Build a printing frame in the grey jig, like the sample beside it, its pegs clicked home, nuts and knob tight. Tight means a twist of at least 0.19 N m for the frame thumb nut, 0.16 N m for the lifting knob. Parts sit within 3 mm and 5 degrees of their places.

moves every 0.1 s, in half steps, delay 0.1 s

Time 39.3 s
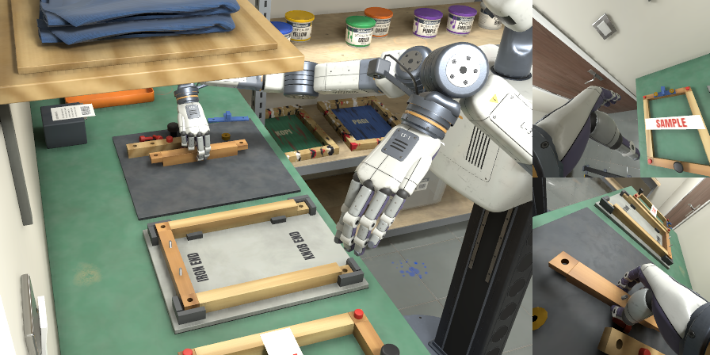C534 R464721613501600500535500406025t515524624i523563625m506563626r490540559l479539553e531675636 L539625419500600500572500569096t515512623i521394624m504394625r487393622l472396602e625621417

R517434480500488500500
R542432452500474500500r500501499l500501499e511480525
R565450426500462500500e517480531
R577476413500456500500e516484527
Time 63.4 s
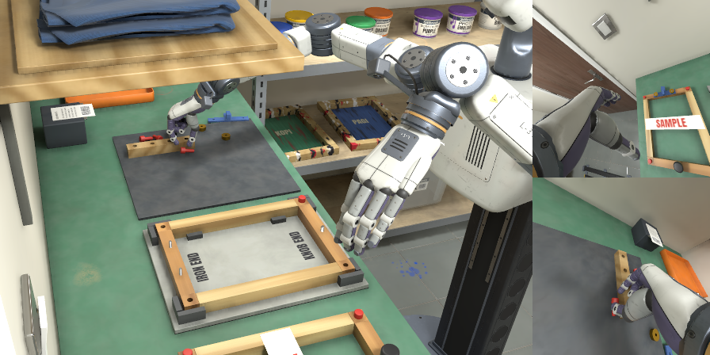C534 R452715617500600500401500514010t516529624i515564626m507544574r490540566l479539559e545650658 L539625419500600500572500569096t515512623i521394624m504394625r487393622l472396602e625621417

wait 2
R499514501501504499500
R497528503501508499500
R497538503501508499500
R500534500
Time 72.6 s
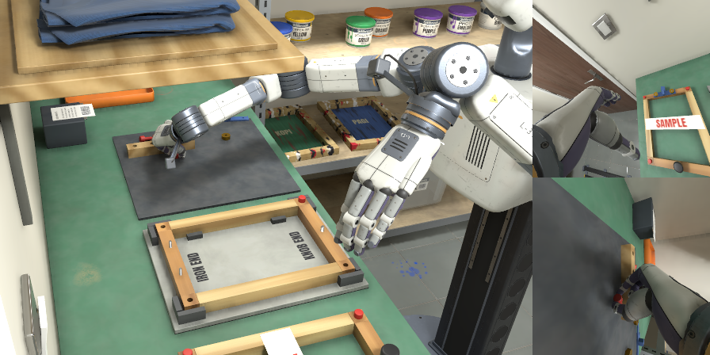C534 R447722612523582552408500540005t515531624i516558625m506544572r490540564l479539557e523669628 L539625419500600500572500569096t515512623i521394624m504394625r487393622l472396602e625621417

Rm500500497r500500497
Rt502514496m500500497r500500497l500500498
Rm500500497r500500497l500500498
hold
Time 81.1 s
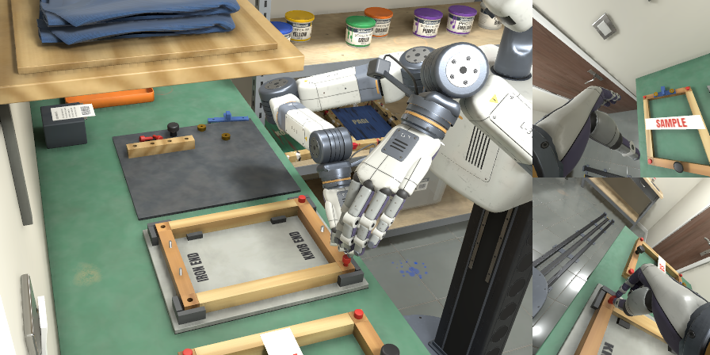C534 R551706500500600500534500406000t515540625i517554626m506544574r490540566l479539559e516672599 L539625419500600500572500569096t515512623i521394624m504394625r487393622l472396602e625621417

Rt501510496i502490496m500500498r500500497l500500498
R500500500t501510497m500500497l500500497
Rt501505498i501495498m500500497r500500497
Rt500504499m500500497r500500497l500500498
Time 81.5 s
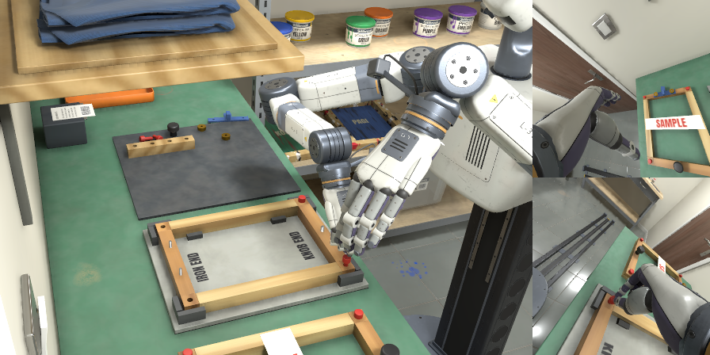C534 R551706500500600500534500406000t515542624i517552625m506544572r490540564l479539558e516672599 L539625419500600500572500569096t515512623i521394624m504394625r487393622l472396602e625621417

R500506500i500496499m500500497l500501498
R500512500t500504498m500500497r500501498
R500516500
R500516500
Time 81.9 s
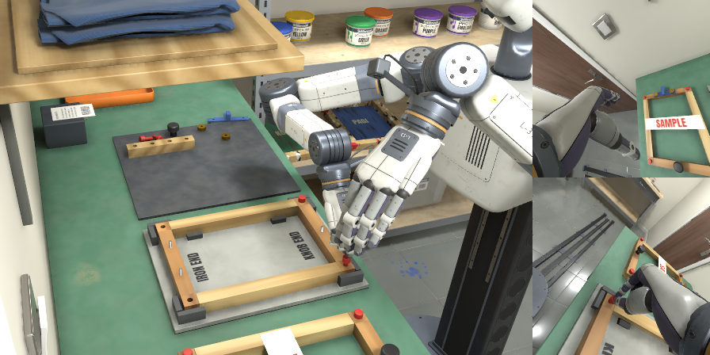C534 R551707500500600500534500406000t515541624i516553626m506544568r490540561l478540555e516672599 L539625419500600500572500569096t515512623i521394624m504394625r487393622l472396602e625621417

R500518500t501507498i502493498m500500501
R499520501t501508498i501492498
R499524501
R499528501t501509498i501492497
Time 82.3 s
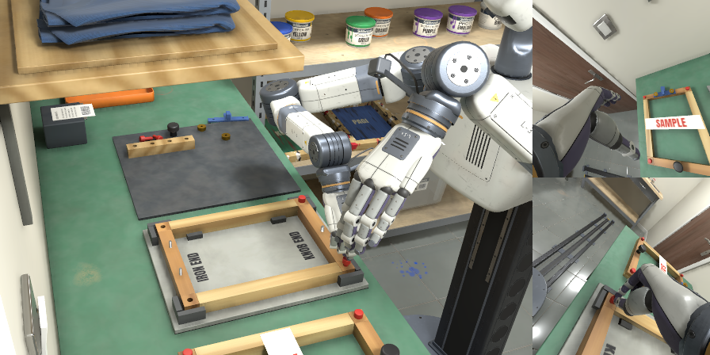C534 R551709500500600499534499406000t515541624i517552626m506544569r490541561l478540555e516673599 L540624419500600500572500569096t515512623i521394624m504394625r487393622l472396602e625621417

R499532501m500500499
R499528501t502511497i502492497r500501499
R499524501t502513496i502491497m500500498l500500499
Rt502514495i502490496m500501498r500501498l500500498
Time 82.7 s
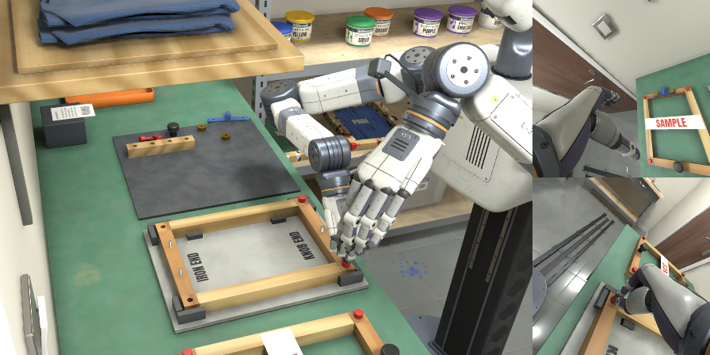C534 R551711499500600499534499406000t514540625i517550625m507544568r490541560l478540555e517674599 L540625419500600500572500569096t515512623i521394624m504394625r487393622l472396602e625621417

Rt502515495i501488495m500501498
Rt502516494i501487494m500501498r500501498l500501498
Rt502518493i502486494m500500498r500501498
R492512509503504500500t503515494i502488495m500500499r500500499
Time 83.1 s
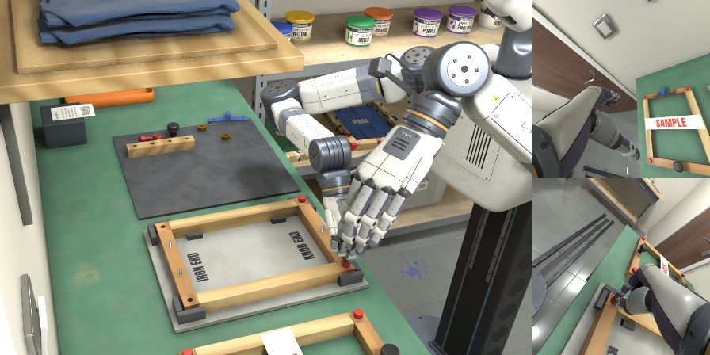C534 R551711499500600498534498406000t513540625i517550625m506545565r490542558l478541553e517675599 L540624419500600500572500569096t515512623i521394624m504394625r487393622l472396602e625621417

R483490517504510499500t502506497i500498498m500499503r500498503l500500501
R462480541503524500500t501493500i499508500m500498508r500499504l501498505
R432482571500542500500t501488501i499511500m500499508r500499507l501498507
R414492595500556500500m500499504
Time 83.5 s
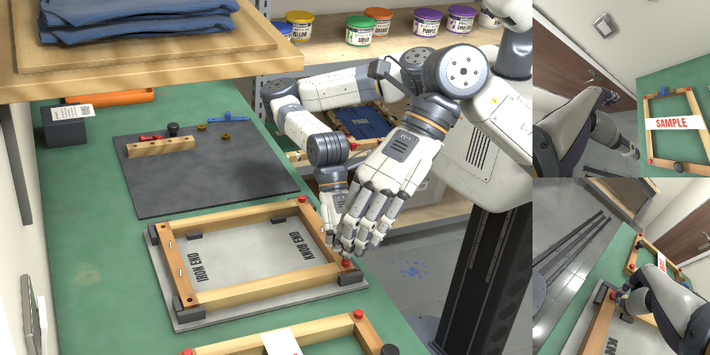C534 R547709503500600500527500404000t515540624i517554625m507543568r490541560l478541554e517673604 L539625418500600500572500569096t515512623i521394624m504394625r487393622l472396602e625621417

R410500602500560500500m500500502r500499504l500499502
R409502601500562500500m500501502l500500501e543464616
R409502598500562500500e547462606
R409502598503562500500e547462592
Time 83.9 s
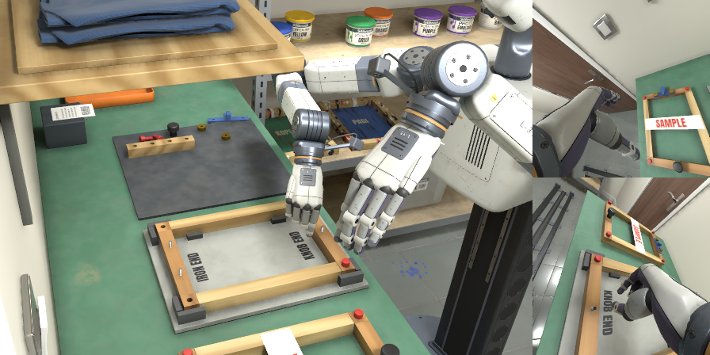C534 R529708522500600499486499401007t515531625i516563626m507543574r490540566l479539559e523667629 L539624419500600500572500569096t515512623i521394624m504394625r487393622l472396602e625621417

R410502599503560500500e547462578
R409500598500560500500
R409502598500562500500
R407502599501562501500
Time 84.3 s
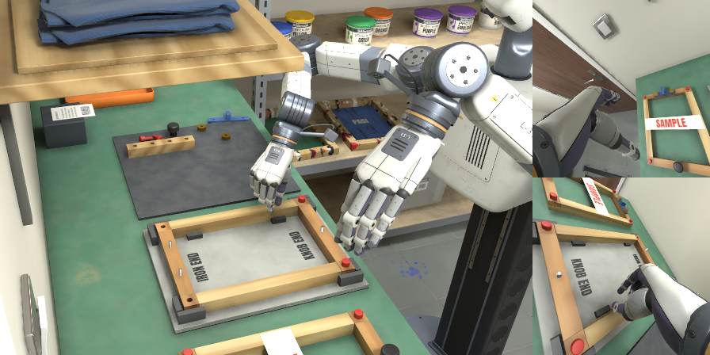C534 R511708542501600499446500416008t515531625i516563626m507544575r490540566l479539559e533660646 L539625419500600500572500569096t515512623i521394624m504394625r487393622l472396602e625621417

R410502599501560501500
R407500599501562501500
R409502598500562500500
R409502598500560500500
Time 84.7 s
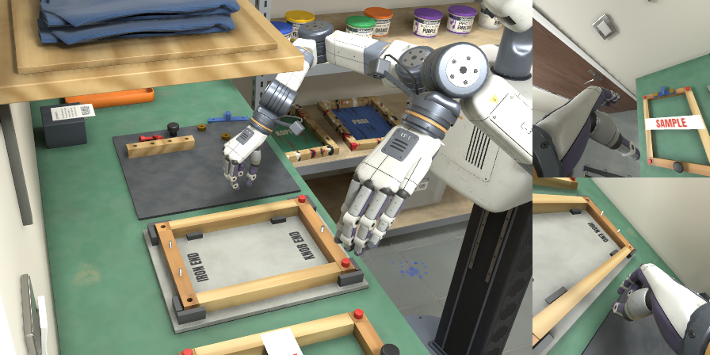C534 R491709563500600499415500447008t515531625i516563626m507544575r490540566l479539559e541654654 L540625419500600500572500569096t515512623i521394624m504394625r487393622l472396602e625621417

R409502601500562500500
R410502599501562501500
R409502598501562501500
R409502598503560500500
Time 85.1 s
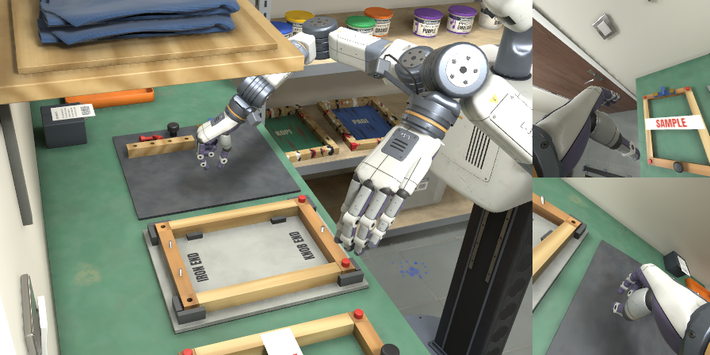C534 R472709583500600499401500488008t515531625i516563626m507544575r490540566l479539559e543652656 L539625419500600500572500569096t515512623i521394624m504394625r487393622l472396602e625621417

R409502598501560499500
R409500598500562500500e470510473
R409502598501562501500e464514465
R407500597501560501500
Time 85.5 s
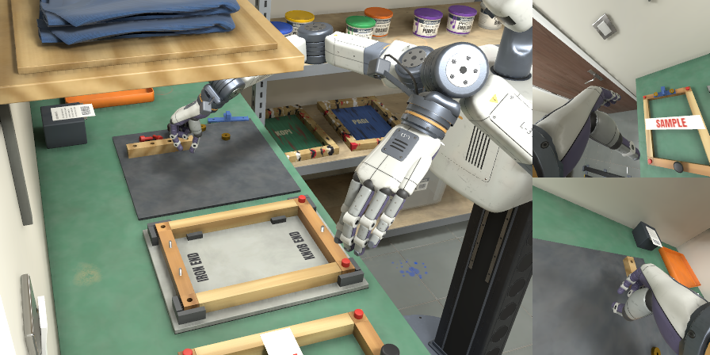C534 R454709603501600499405501532008t515531625i516563626m507544575r490540566l479539559e539655653 L539625419500600500572500569096t515512623i521394624m504394625r487393622l472396602e625621417

R408502595501560501500
R413502591501558501500
R420504584503554500500
R432510568503544500500
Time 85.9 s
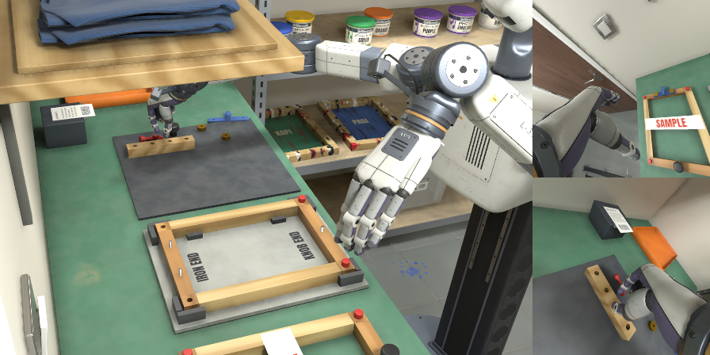C534 R435709623500600499427501568008t515531625i516563626m507544575r490540566l479539559e530659642 L539625419500600500572500569096t515512623i521394624m504394625r487393622l472396602e625621417

R458522543501528501500
R477530520501514501500
R490522507
hold
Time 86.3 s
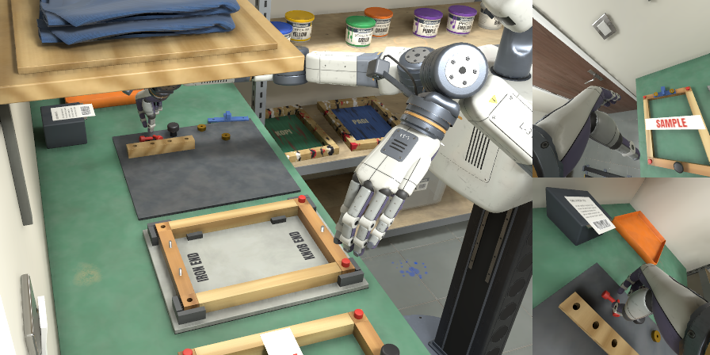C534 R425713634500600499444501583008t515531625i516563626m507544575r490540566l479539559e522662629 L539625419500600500572500569096t515512623i521394624m504394625r487393622l472396602e625621417

hold
R500500497500500500500
hold
hold
hold
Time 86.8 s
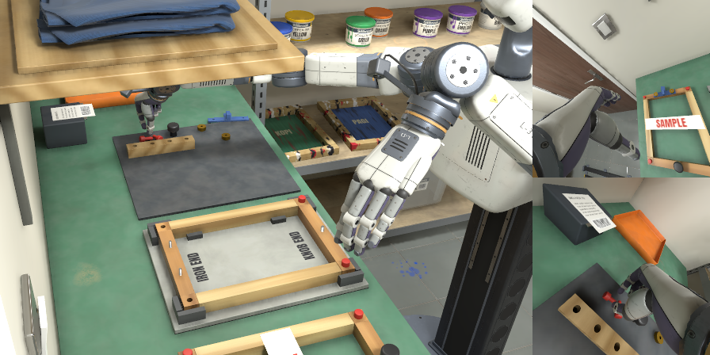C534 R425714634500600500445500583008t515531625i516563626m507544575r490540566l479539559e521662628 L539625419500600500572500569096t515512623i521394624m504394625r487393622l472396602e625621417

R499516501500506500500
R497530503500510500500
R499538501500508500500
R500534503
R501522501
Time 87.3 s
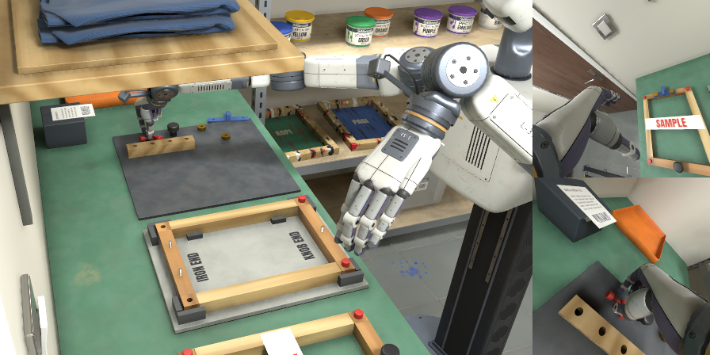C534 R424719634500600500449500586008t515531625i516563626m507544575r490540566l479539559e520664625 L539625419500600500572500569096t515512623i521394624m504394625r487393622l472396602e625621417

hold
R500502500
Rt500507500i500495500
hold
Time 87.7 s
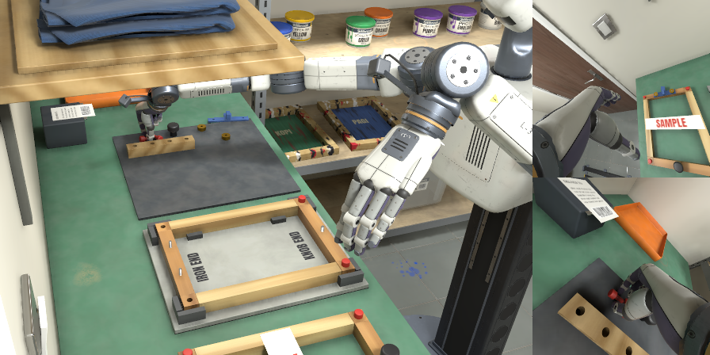C534 R425722634500600500449500586008t515531625i516563626m507544575r490540566l479539559e520665624 L540625419500600500572500569096t515512623i521394624m504394625r487393622l472396602e625621417

Rt500507500i501494500
Rt500506500i501494500
hold
Rt500506498i501494498m500500499
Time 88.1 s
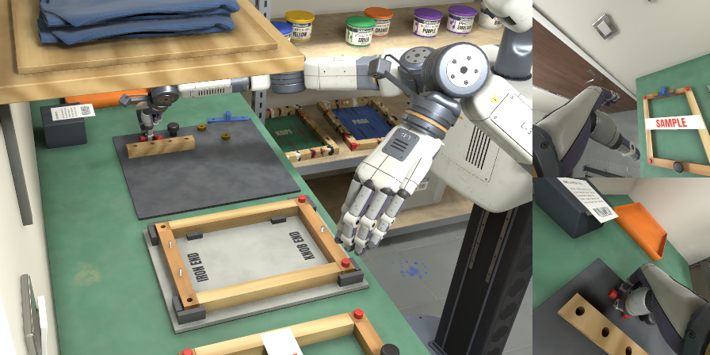C534 R425722634500600500449500586000t515537626i516559627m507544575r490540566l479539559e520665624 L540625419500600500572500569096t515512623i521394624m504394625r487393622l472396602e625621417

Rt501510496i502490496m500500497r500500498l500500498
Rt501513495i502487495r500500497l501500497
Ri502488495m500500497r500500497
Rm500500497r500500497l501501497
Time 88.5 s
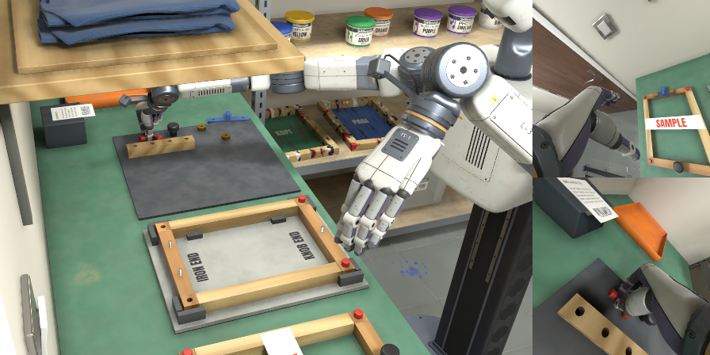C534 R425722635500600500449500586000t515538625i516558626m507544572r490540564l479539557e520665624 L540625419500600500572500569096t515512623i521394624m504394625r487393622l472396602e625621417

Rt501511496m500500497r500500497
hold
Rm500500497r500500497l500500498
R499496499
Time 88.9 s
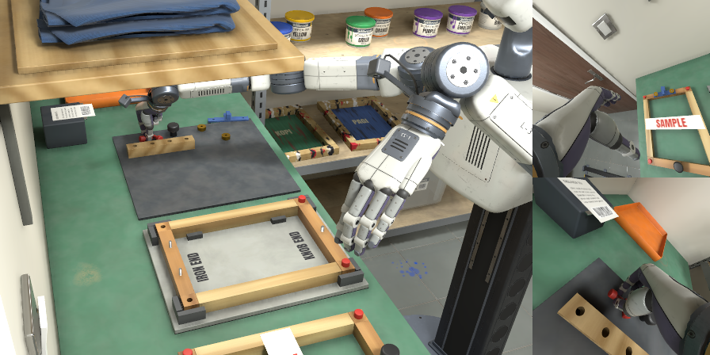C534 R425722634500600500449500586000t515538624i516558625m507544569r490540561l479540555e520665624 L540625419500600500572500569096t515512623i521394624m504394625r487393622l472396602e625621417

R500472497m500500497r500501497l500500498
R504446493500496500500
R524438473500482500500t502512496m500500497l500501498e523474556
R544446447500468500500r499501499
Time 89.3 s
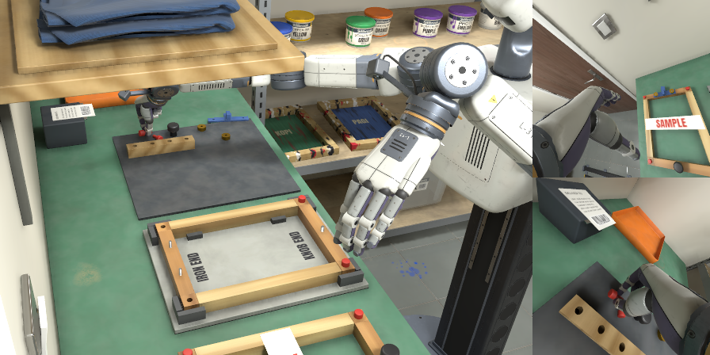C534 R425715633500600500447500585000t515538624i517558625m507544565r491541557l479540552e521663626 L539625419500600500572500569096t515512623i521394624m504394625r487393622l472396602e625621417

R560466428500454500500
R570488415500446500500
R569514416500448497500m500501499r500502499l500501500
R558536428500458497500
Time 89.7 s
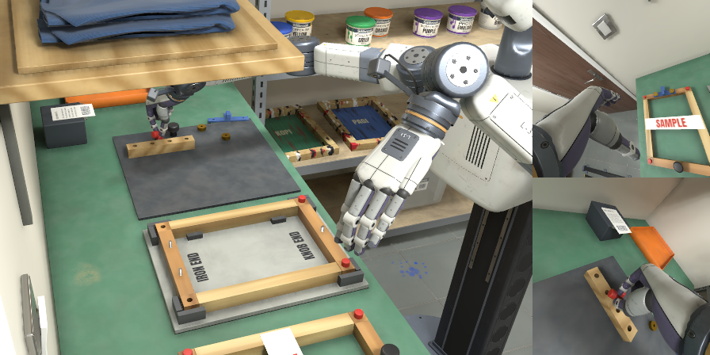C534 R438709618499600501423499563000t515538624i517558625m507544563r490541557l478541551e530659642 L539625419500600500572500569096t515512623i521394624m504394625r487393622l472396602e625621416

R537550452499472499500
R517550477499486499500
R506534494499494499500
R501516499
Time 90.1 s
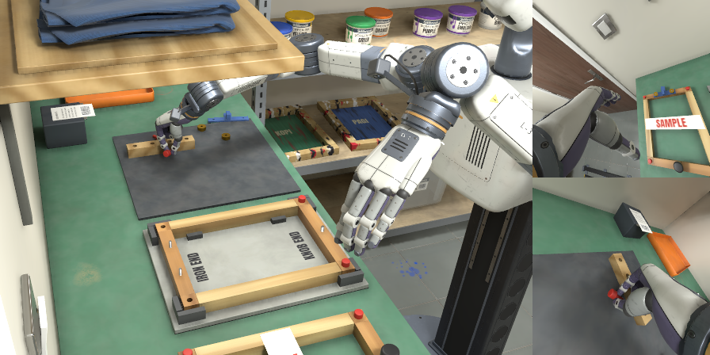C534 R444718610500600501413500549000t515538624i517558625m507545563r490543556l478542551e534660646 L539625419500600500572500569096t515512623i521394624m504394625r487393622l472396602e625621416

hold
hold
hold
R500506500
R499512501
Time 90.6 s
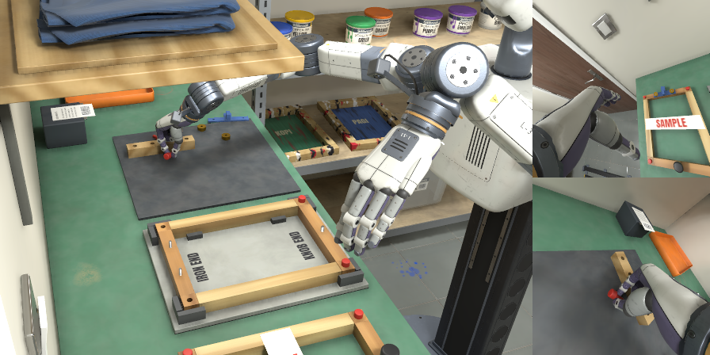C534 R444719610500600500413500549000t515538624i517558625m507545563r490543556l478542551e534661646 L539625419500600500572500569096t515512623i521394624m504394625r487393622l472396602e625621416

R499516501500502500500
R500512500t502509497i501491497
Rt501503499i500497499
R500502500t500499500i500501500
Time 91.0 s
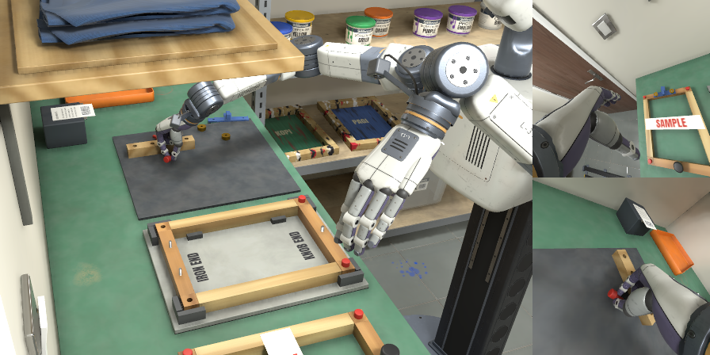C534 R444722610500600500413500549000t516538625i516558625m507545563r490543556l478542551e534661646 L539625419500600500572500569096t515512623i521394624m504394625r487393622l472396602e625621416

Rt500497500i500503500
Rt500495500i500505500
Rt500493500i499506500m500498503r500498504l501498503
Rt500495500i499502500m500497505r500499503l500499503
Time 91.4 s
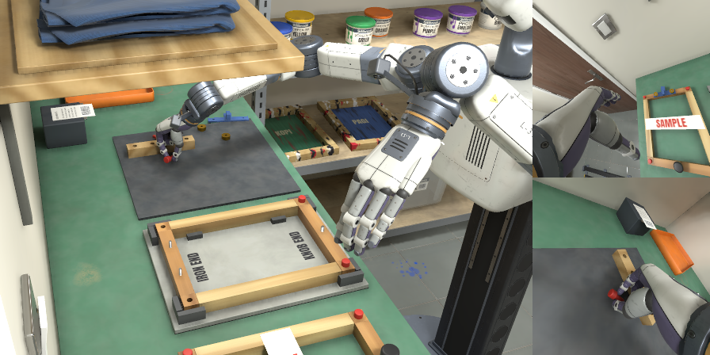C534 R444722610500600500413500549005t515534625i516562625m507545563r490543556l478542551e534661646 L539625419500600500572500569096t515512623i521394624m504394625r487393622l472396602e625621416

Rm500500506r500498506l500499504
Rm500500504r500500504l500499502
Rr500500504l500500502
Rm499500502r500500502l500500502
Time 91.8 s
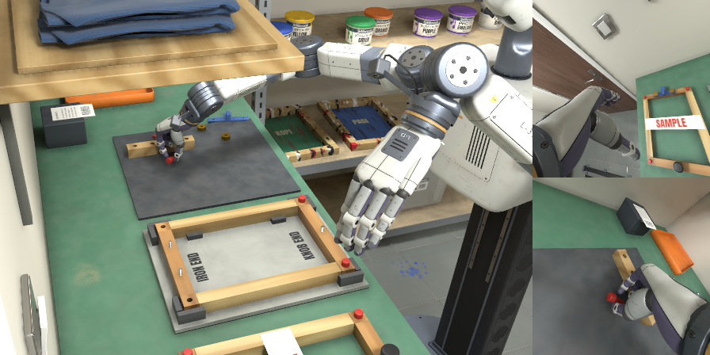C534 R444722610500600500413500549009t515530625i515564625m507543569r490541562l478540555e534661646 L539625419500600500572500569096t515512623i521394624m504394625r487393622l472396602e625621416

Rm499500502r500500502
Rm500500502r500500502l500500502
Rm500500502
R499488499501500499500i499500500m500500502r500499501
R499468496508500494500m500500502l501499501
R493462487523500489500t500495500i500505500m500500502l501499501e472498466
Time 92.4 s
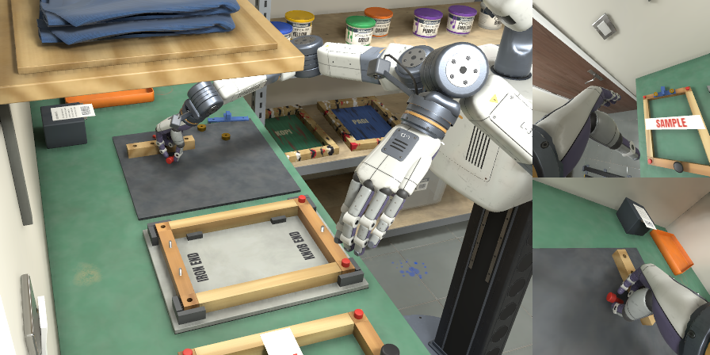C534 R444721610500600500413500549009t515530625i515564626m506543572r490541566l478540558e534661646 L539625419500600500572500569096t515512623i521394624m504394625r487393622l472396602e625621416

R487478479539500477500e449510430
R483494472552500470500e436518400
R483502469554500469500e439516389
R487500473547500473500e450510397
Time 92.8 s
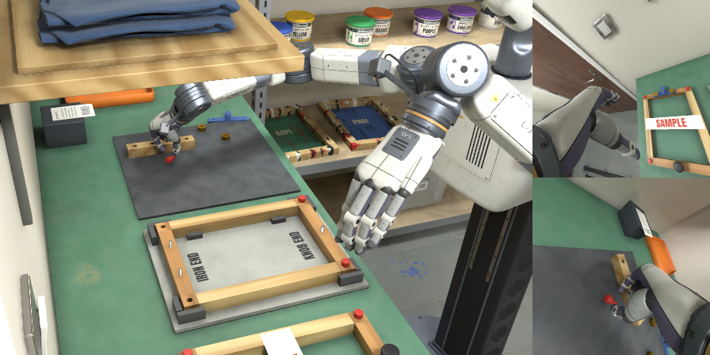C534 R443716608514596524413500549015t515525625i515568626m506543574r490540566l479539559e525663634 L540625419500600500572500569096t515512623i521394624m504394625r487393622l472396602e625621417

R491498483537500480500e469506421
R496500490524498487500e479500448
R497500494513498493500e490500473
R499500499
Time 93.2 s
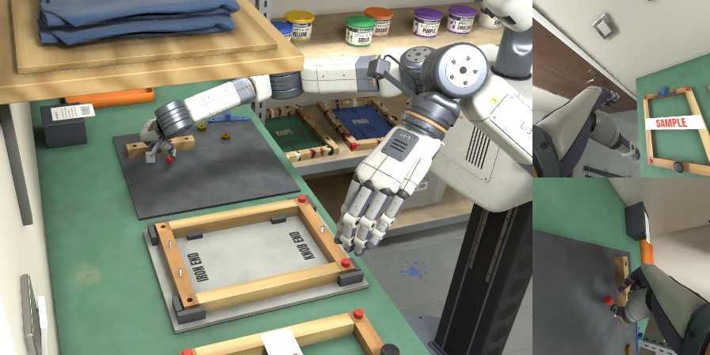C534 R441716604527583548413500549016t515525625i515568626m506543574r490540566l479539559e517664617 L540625419500600500572500569096t515512623i521394624m504394625r487393622l472396602e625621417

hold
hold
hold
hold
hold
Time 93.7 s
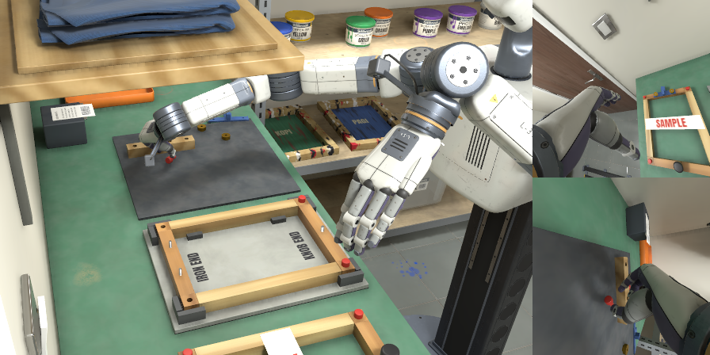C534 R441715604528582550413500549016t515525625i515568626m506543574r490540566l479539559e517664615 L539625419500600500572500569096t515512623i521394624m504394625r487393622l472396602e625621417

R503506500500494500500
R507510499500488500500
R510516499500486500500
R508520500500488500500
R506526506500492500500
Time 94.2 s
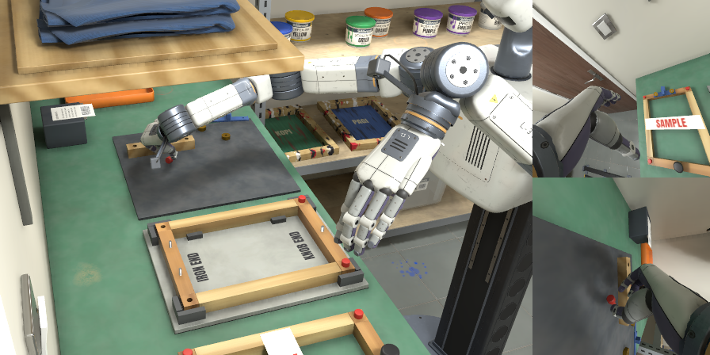C534 R442717604525582552410500543016t515525625i515568626m506543574r490540566l479539559e518665618 L539625419500600500572500569096t515512623i521394624m504394625r487393622l472396602e625621417

R504526507
R503516506
hold
hold
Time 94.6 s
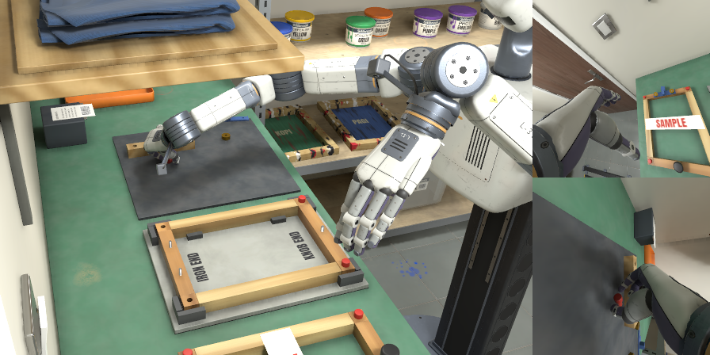C534 R443722605523582553408500540016t515525625i515568626m506543574r490540566l479539559e519667621 L539625419500600500572500569096t515512623i521394624m504394625r487393622l472396602e625621417

Rt500507500i500495500
hold
Rt500506500i500494500
Rt499505500i500494500
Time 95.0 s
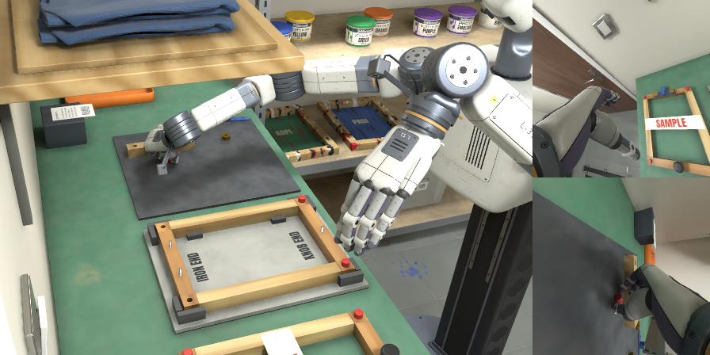C534 R443722605523582553408500540008t515531625i515564626m506543574r490540566l479539559e519667621 L539625419500600500572500569096t515512623i521394624m504394625r487393622l472396602e625621417

Rt500505500i501494500
Rt500503499i500497499
Rt501508497i501492497m500500498r500500499l500500499
Rt502513495i502487495m500500497r500500497l500500497
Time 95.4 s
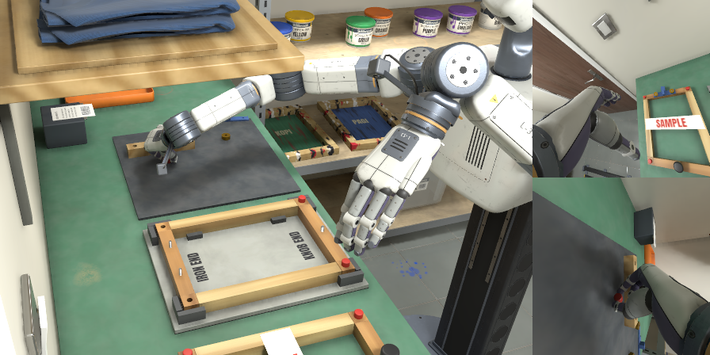C534 R443722605523582553408500540005t515532625i515561626m506543574r490540566l479539559e519666621 L539625419500600500572500569096t515512623i521394624m504394625r487393622l472396602e625621417

Rt502515495i503486495m500500497l501500497
Ri502486495m500500497r500500497
Rm500500497r500500497l501501498
Rm500500497l500500498
